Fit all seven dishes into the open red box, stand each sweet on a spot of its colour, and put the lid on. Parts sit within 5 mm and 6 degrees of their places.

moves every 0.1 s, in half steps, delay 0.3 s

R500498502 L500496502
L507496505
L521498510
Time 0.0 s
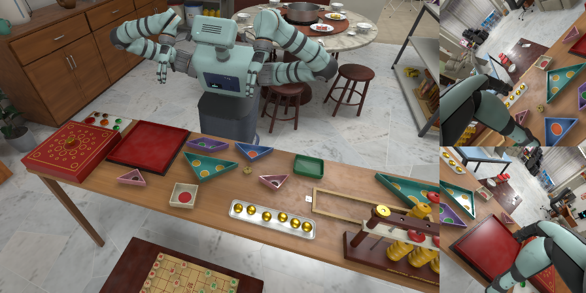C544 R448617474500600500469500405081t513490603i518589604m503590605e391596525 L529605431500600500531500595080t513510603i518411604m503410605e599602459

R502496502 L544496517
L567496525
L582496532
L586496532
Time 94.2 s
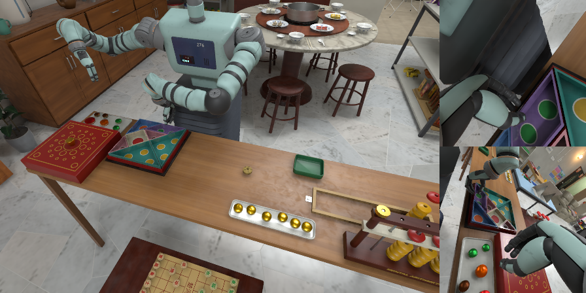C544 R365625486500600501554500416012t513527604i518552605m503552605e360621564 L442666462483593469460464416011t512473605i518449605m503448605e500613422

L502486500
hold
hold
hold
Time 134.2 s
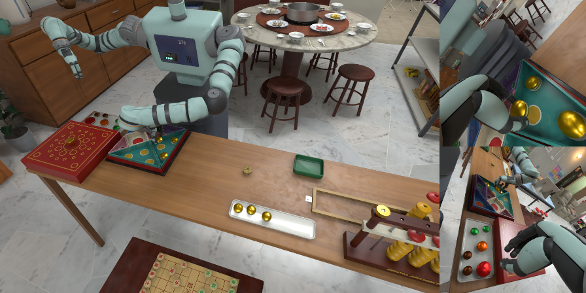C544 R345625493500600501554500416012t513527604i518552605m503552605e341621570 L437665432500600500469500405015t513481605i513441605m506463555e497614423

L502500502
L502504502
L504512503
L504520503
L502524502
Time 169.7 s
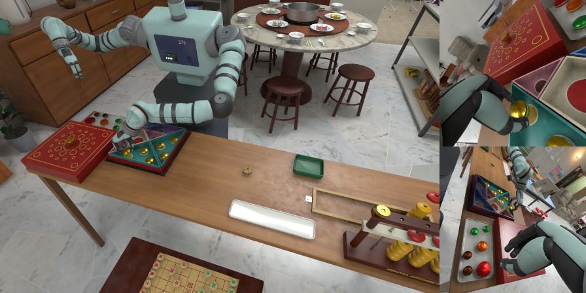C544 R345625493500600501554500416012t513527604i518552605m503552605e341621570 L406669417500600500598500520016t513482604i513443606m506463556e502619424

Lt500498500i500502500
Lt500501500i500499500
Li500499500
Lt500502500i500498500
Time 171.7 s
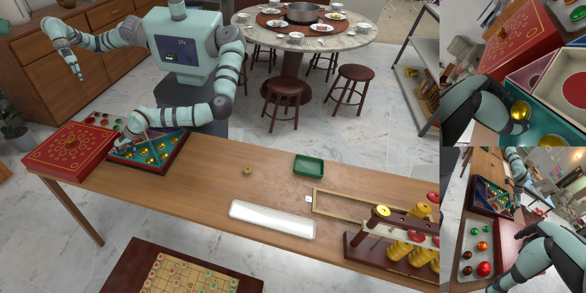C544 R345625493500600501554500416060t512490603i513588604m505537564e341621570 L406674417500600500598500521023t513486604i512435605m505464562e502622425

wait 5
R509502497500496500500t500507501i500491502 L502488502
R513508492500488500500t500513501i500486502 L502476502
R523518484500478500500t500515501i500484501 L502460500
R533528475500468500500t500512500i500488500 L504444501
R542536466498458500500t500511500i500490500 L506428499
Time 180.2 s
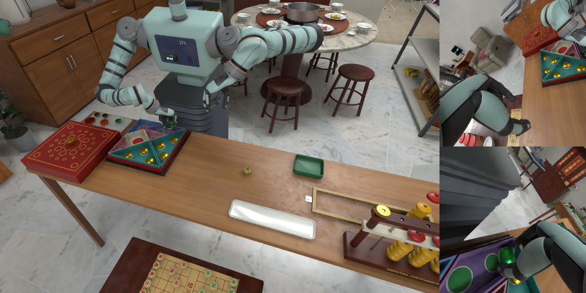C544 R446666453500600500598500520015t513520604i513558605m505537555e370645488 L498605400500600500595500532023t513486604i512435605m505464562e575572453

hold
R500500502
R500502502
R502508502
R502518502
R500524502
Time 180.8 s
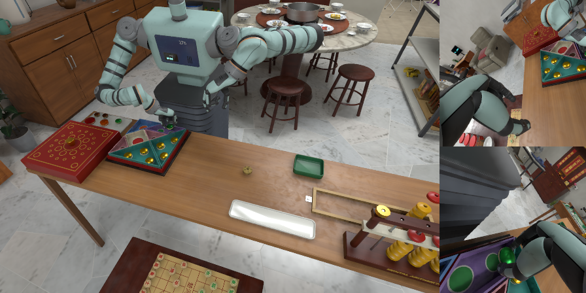C544 R445666453500600500598500520015t513520604i513558605m505537555e369645488 L498605400500600500595500532023t513486604i512435605m505464562e575572453

R500526502
R500522502
R500516502
R500508502t500503500i501497500
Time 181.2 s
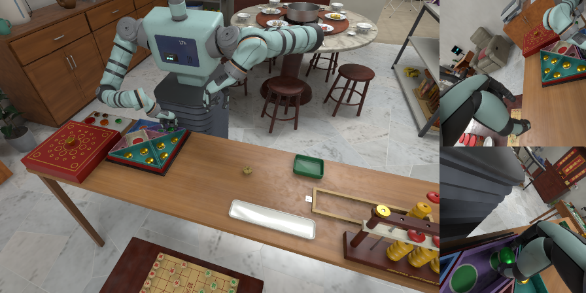C544 R446671453500600500598500520015t513520604i513558605m505537555e370647490 L498605400500600500595500532023t513486604i512435605m505464562e575572453

Rt499500500i500499500
R498496502t500499500i500501500
Rt500498500i500502500
Ri500502500
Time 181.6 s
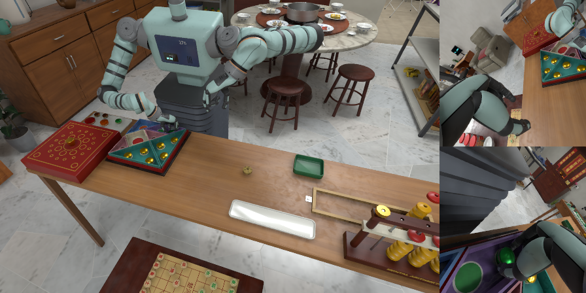C544 R446674453500600500598500520015t512519604i513558606m505537555e370648491 L498605400500600500595500532023t513486604i512435605m505464562e575572453

Rt500497500i500503500
Rt501498500i500503500m500500501
Rm500500504
R500492502t500499500m500500505
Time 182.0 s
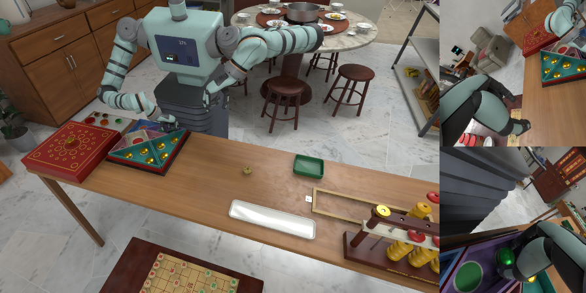C544 R446674453500600500598500520018t512518604i513560606m505537555e370648491 L498605400500600500595500532023t513486604i512435605m505464562e575572453

R500486502m500500505
R499472504t500497500i500503500
R497456504m500500502
R487448506
R467446513
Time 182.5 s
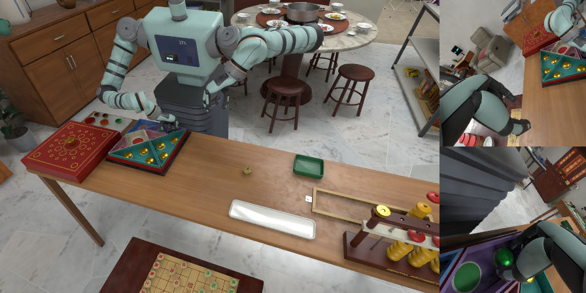C544 R446673453500600500598500520021t513516604i513563606m505536560e370648491 L498605400500600500595500532023t513486604i512435605m505464562e575572453

R446456521
R422472530
R403484537e433488562
R392492541
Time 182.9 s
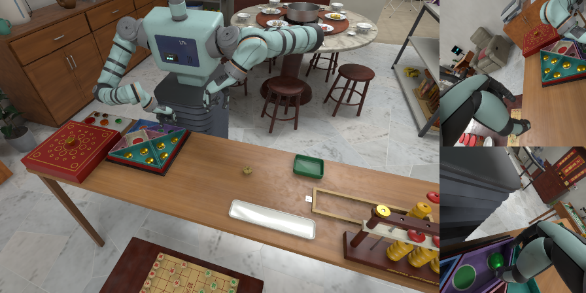C544 R442663454500600500598500520025t513513604i513565606m505536562e366644489 L498605400500600500595500532023t513486604i512435605m505464562e575572453

R385498544
R383500545
R383500544
R383500544e448456595
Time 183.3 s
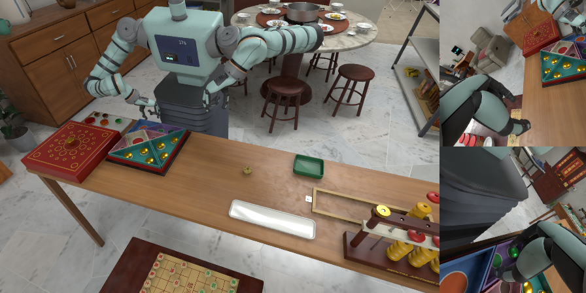C544 R426658460501600499598500520025t513513604i513565606m505536562e352641501 L498605400500600500595500532023t513486604i512435605m505464562e575572453

R390504543e459456590
R400510538e469454580
R418516531e480462562
R439522524
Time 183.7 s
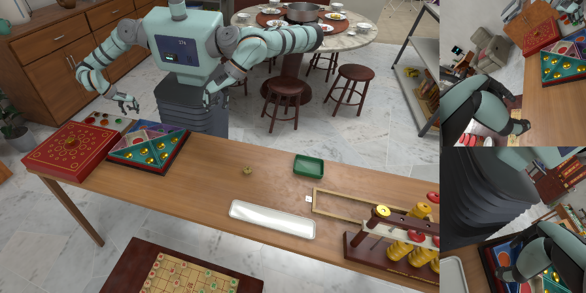C544 R397659470501600499598499520025t513513604i513565606m505536562e338632523 L498605400500600500595500532023t513486604i512435605m505464562e575572453

R463524514
R485520506
R497512504
hold
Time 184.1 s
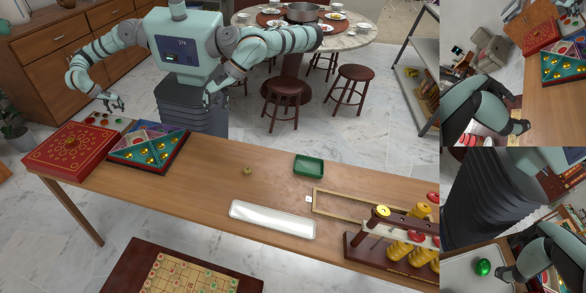C544 R379662477501600499598499520025t513513604i513565606m505536562e333624537 L498605400500600500595500532023t513486604i512435605m505464562e575573453

hold
R500498502
hold
R500504502
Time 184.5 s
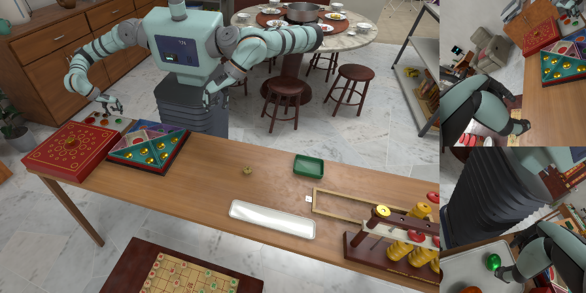C544 R377666478500600500598500520025t513513604i513565606m505536562e333624539 L498605400500600500595500532023t513486604i512435605m505464562e575573453

R502512500
R504526501
R502540500
R502540500t500506500i500494500
R502526502
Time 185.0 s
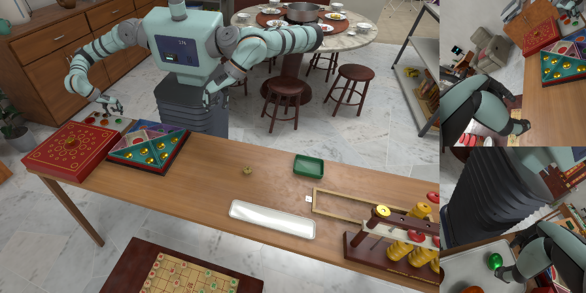C544 R377667478500600500598500520025t513513604i513565606m505536562e333625539 L498605400500600500595500532023t513486604i512435605m505464562e575573453

R500512502i500494500
Rt500504500i500494500
Rt500504500i500494500
Rt500501500i500498500
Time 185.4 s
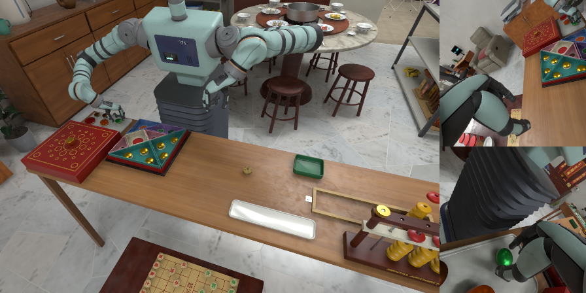C544 R378675477500600500598500520019t513517605i513561606m505536562e335628539 L498605400500600500595500532023t513486604i512435605m505464562e575573453

Rt500505499i500495498m500500499
Rt500506499i501494498m500500497
Rt500508498i501492498
Rm500500497
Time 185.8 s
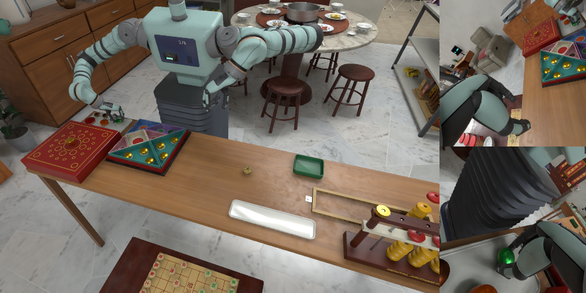C544 R377676477500600500598500520016t513519605i513558606m505536562e335628539 L498605400500600500595500532023t513486604i512435605m505464562e575573453

R502498502m500500497
hold
R502498500
Rm500500498
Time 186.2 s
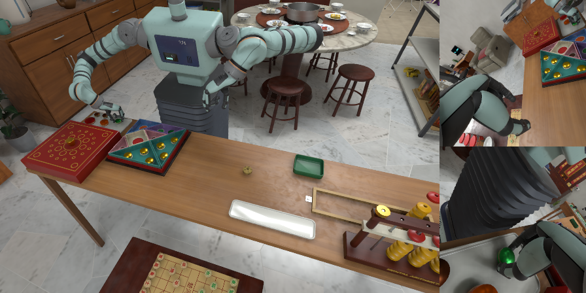C544 R377676477500600500598500520014t513520604i513557605m505536559e335628539 L498605400500600500595500532023t513486604i512435605m505464562e575573453

hold
hold
R500488502
R500478502
R502462502
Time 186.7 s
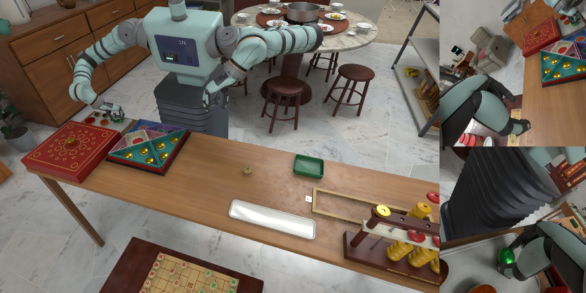C544 R378676477500600500598500520014t513520604i513557605m505537556e335629539 L498605400500600500595500532023t513486604i512435605m505464562e575573453

R504448501502502500500
R517442497
R532442489500500500500
R558456479e510522451
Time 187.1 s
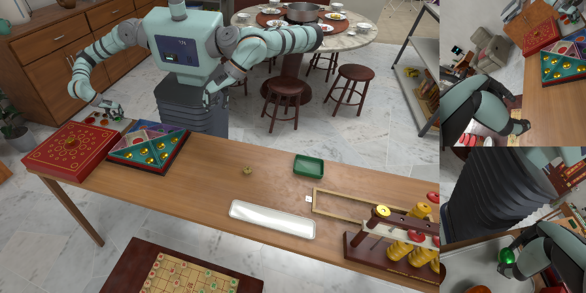C544 R378672477500600500598500520014t513520604i513557605m505537555e334627539 L498605400500600500595500532023t513486604i512435605m505464562e575573453

R580470471e521540433
R599484464
R612494460
R616498458
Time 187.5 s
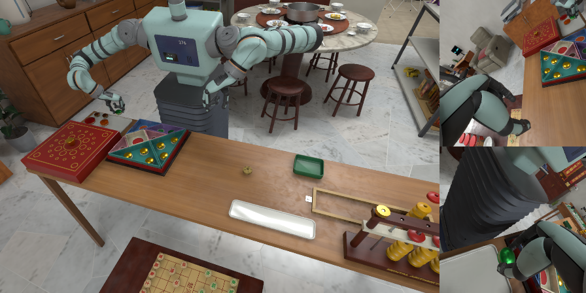C544 R385660474500600500598500520014t513520604i513557605m505537555e334627532 L498605400500600500595500532023t513486604i512435605m505464562e575572453

R616500458
R607504463
R595512467
R571520477e556528459
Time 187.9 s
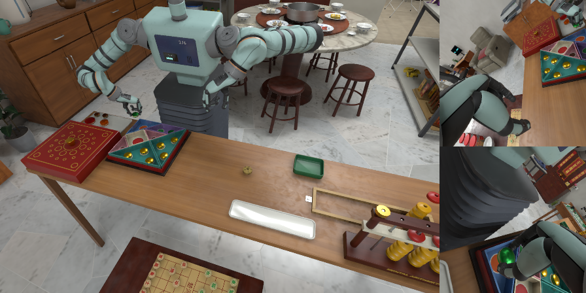C544 R408659466499600501598500520014t513520604i513557605m505537555e343636512 L498605400500600500595500532023t513486604i512435605m505464562e575572453

R547524485
R523522494
R508516499
R500508502
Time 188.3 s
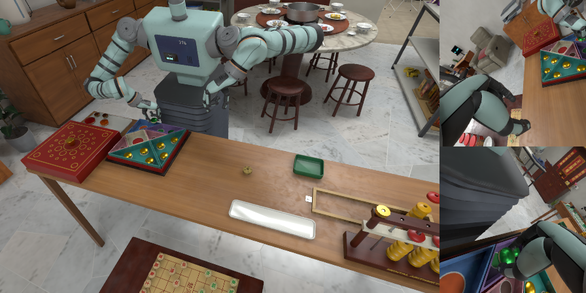C544 R429662458499600501598500520014t513520604i513557605m505537555e357642496 L498605400500600500595500532023t513486604i512435605m505464562e575572453

hold
R500498502
hold
hold
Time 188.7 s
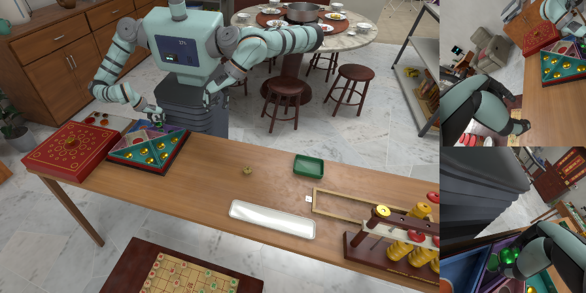C544 R432666457500600501598500520014t513520604i513557605m505537555e359644496 L498605400500600500595500532023t513486604i512435605m505464562e575572453

R500500502
R500506502
R499514504
R499520504
R500524502
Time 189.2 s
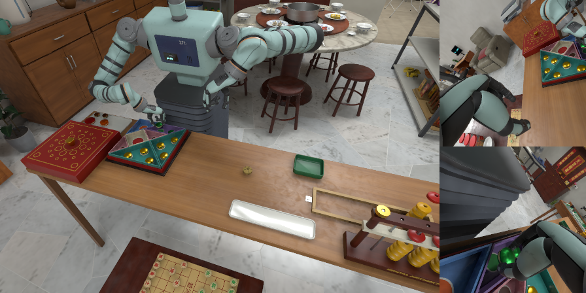C544 R432666457500600501598500520014t513520604i513557605m505537555e360645496 L498605400500600500595500532023t513486604i512435605m505464562e575572453

R500524502
R500518502
R498510502t501505499i501494499
Rt500502500i500498500
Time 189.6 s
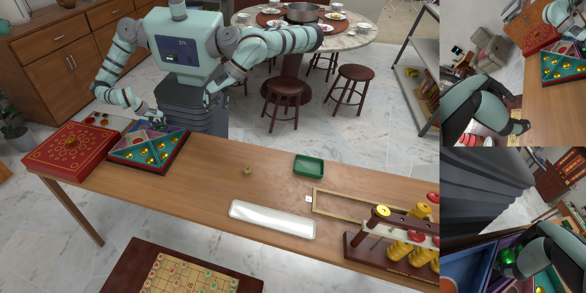C544 R433672457500600501598500520014t513520604i513557605m505537555e360646498 L498605400500600500595500532023t513486604i512435605m505464562e575572453

Rt500499500i500501500
Rt500499500i500501500
Rt500498500i500502500
Rt500498500i500502500
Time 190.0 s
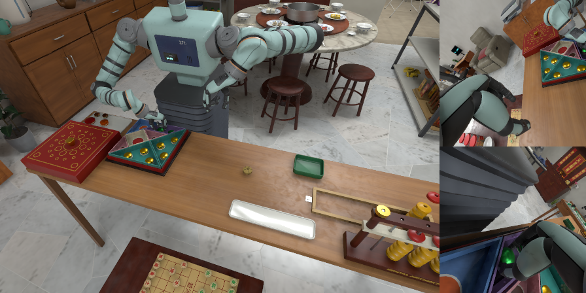C544 R432674457500600501598500520015t513519604i513558606m505537555e360647499 L498605400500600500595500532023t513486604i512435605m505464562e575572453

Rt500497500i500503500
Rt500498500i500503500m500500502
R500496502m500500504
R500488502m500500505
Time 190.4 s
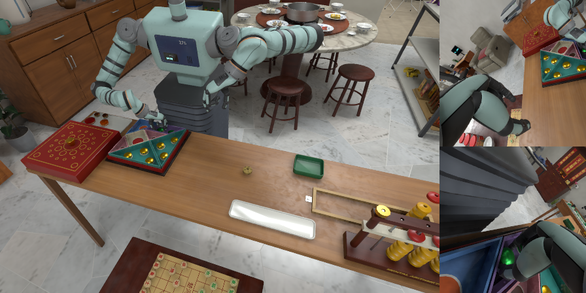C544 R432674457500600501598500520019t512517604i513561606m505537555e360647499 L498605400500600500595500532023t513486604i512435605m505464562e575572453

R500480502t500498500i500502500m500500505
R497464504t500493500i500507500
R493450505
R478446509500502500500
R457450513500504500500
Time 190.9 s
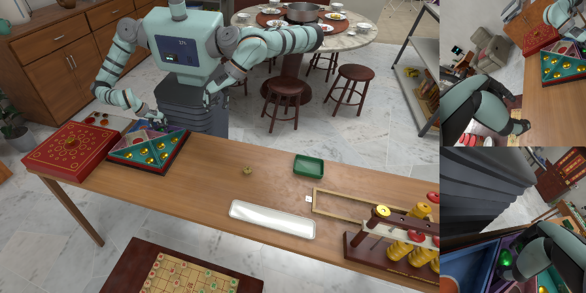C544 R432672457500600500598500520022t512516604i513563606m505536560e360646499 L498605400500600500595500532023t513486604i512435605m505464562e575572453

R430464519500508500500
R409478523500510500500
R392490527500510500500e444478580
R384496529500512500500
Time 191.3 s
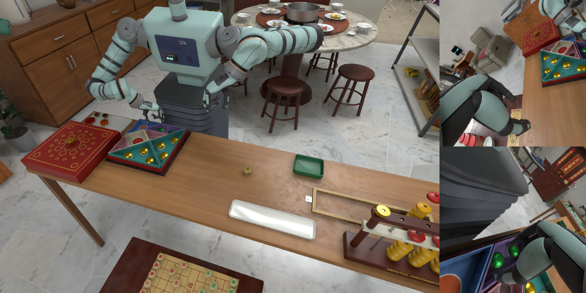C544 R428661459500600500598500518031t512509604i513570606m505536562e355642498 L498605400500600500595500532023t513486604i512435605m505464562e575572453

R381498533500512500500
R381500533502512502500
R379500531502512502500
R382500529500512500500e475458579
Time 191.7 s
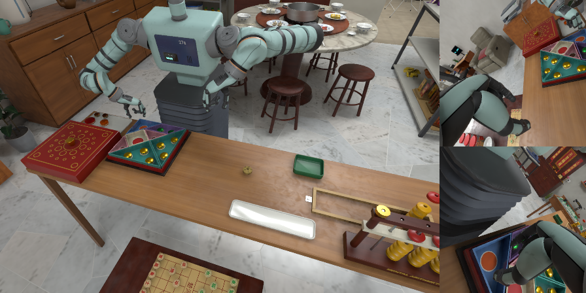C544 R405658464500600500600500509031t512509604i513570606m505536562e343637515 L498605400500600500595500532023t513486604i512435605m505464562e575572453

R390506528500512502500e483462568
R402512526502510502500e489468553
R426518520502506502500
R449524514500504502500
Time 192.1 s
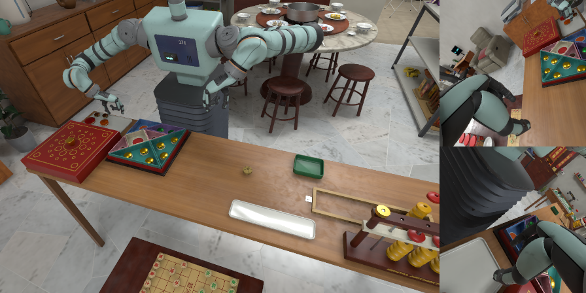C544 R379658470501600499600499500031t512509604i513570606m505536562e334627535 L498605400500600500595500532023t513486604i512435605m505464562e575572453

R472522508500504502500
R491516505
R500508502
hold
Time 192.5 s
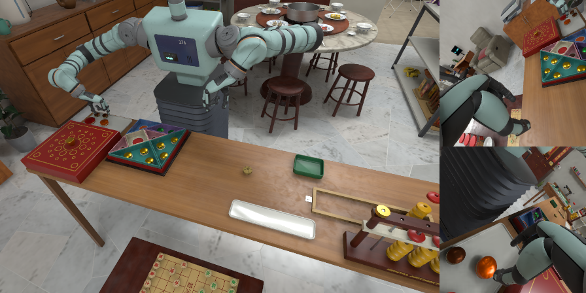C544 R362663474500600499600500495031t512509604i513570606m505536562e333622544 L498605400500600500595500532023t513486604i512435605m505464562e575572453

hold
hold
R502504502
R504512501
R504522501500500498500
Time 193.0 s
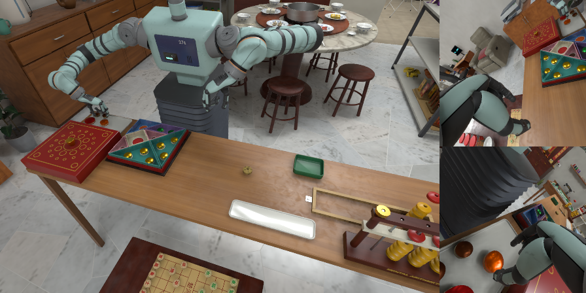C544 R361665474500600500600500494031t512509604i513570606m505536562e333623545 L498605400500600500595500532023t513486604i512435605m505464562e575572453

R504530499
R502532500500498500500
R500528502t500504500i500498500
R502518502t500506500i500496500
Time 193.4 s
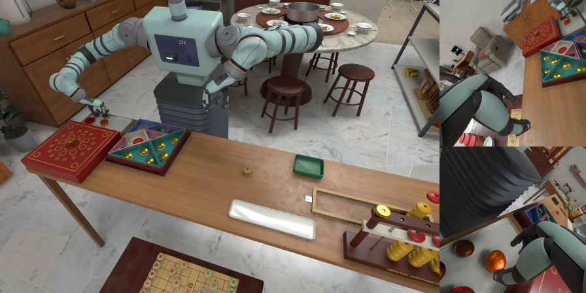C544 R361668474500600500600500494031t512509604i513570606m505536562e334624545 L498605400500600500595500532023t513486604i512435605m505464562e575572453

R502510500t500506500i500496500
Rt500505500i500495500
Rt500504500i500495500
Rt500504500i500494500
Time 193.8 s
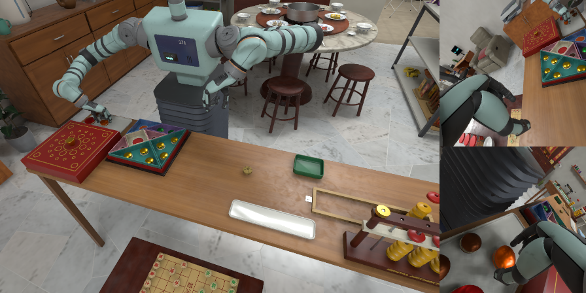C544 R362675474500600500600500495028t512512604i513568606m505536562e335627544 L498605400500600500595500532023t513486604i512435605m505464562e575572453

Rt501500500i500498500
Rt501504499i501494499m500500499
Rt501506499i501494499m500500497
Rt500508499i501493499
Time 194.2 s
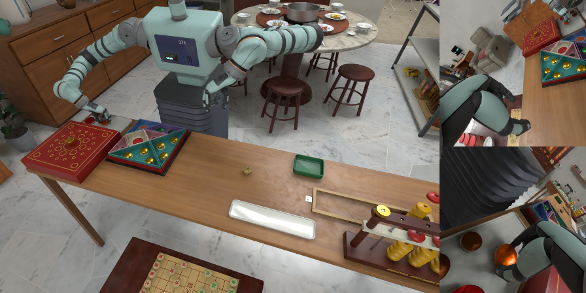C544 R362676474500600500600500495021t512516605i512563606m505536562e335627544 L498605400500600500595500532023t513486604i512435605m505464562e575572453

R500490502m500500497
R502478502m500500497
R502460502t500506499
R506446501m500500498
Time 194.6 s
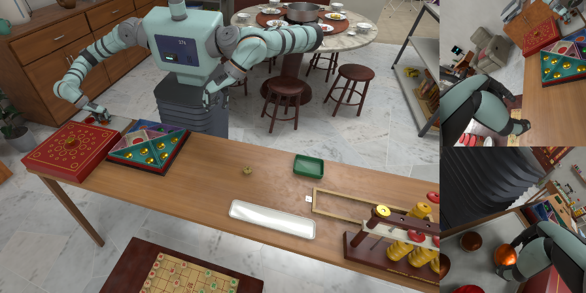C544 R362675474500600500600500495020t513516604i513562606m505536559e335627544 L498605400500600500595500532023t513486604i512435605m505464562e575572453

R523440496500494500500
R546442491500486500500
R574458484500478500500m500501499e499512445
R599476478500470498500e509528422
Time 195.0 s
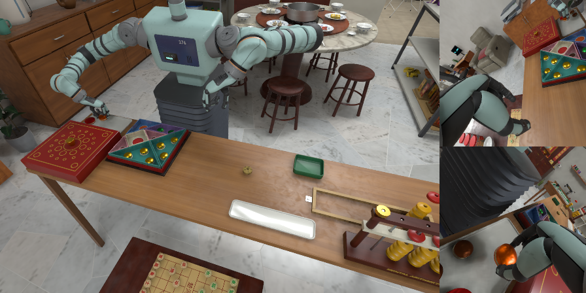C544 R363666474500600500600500495020t513517604i513562606m505536556e334624544 L498605400500600500595500532023t513486604i512435605m505464562e575572453

R616488475500464498500e518534402
R624494472500462500500
R620504473500464500500
R609510478498468498500
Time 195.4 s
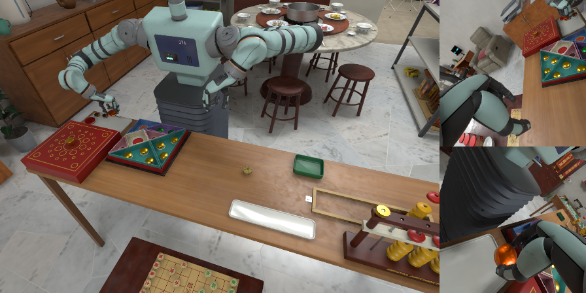C544 R381659470500600500599500514020t513517604i513562606m505537555e333626533 L498605400500600500595500532023t513486604i512435605m505464562e575573453

R584518483498476498500
R557522489498484498500
R531520495498490498500
R512516500
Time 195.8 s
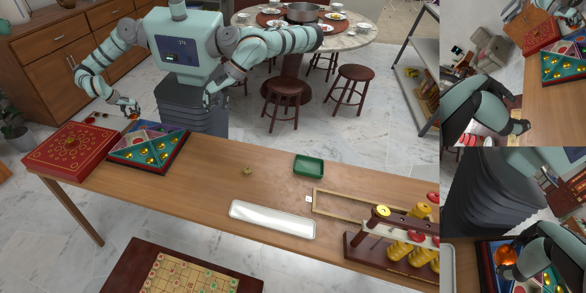C544 R405661464499600500592500539020t513517604i513562606m505537555e341632510 L498605400500600500595500532023t513486604i512435605m505464562e575572453

R502508502
hold
hold
R500498502
